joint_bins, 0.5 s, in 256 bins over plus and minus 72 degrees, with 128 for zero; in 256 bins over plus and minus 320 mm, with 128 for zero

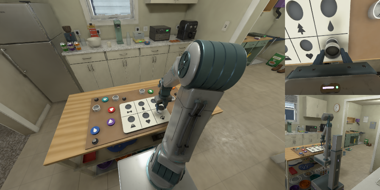R joints 47 10 25 129 -7 42 -16, 387 -145 92, 0 0 -100, -2 -100 0, 53. Torso joints 415. Base. Camera 2 125 651, 69 -22 -69, -30 -95 0

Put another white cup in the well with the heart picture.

107 126 136 133 128 125 157 100 128 128 128 128
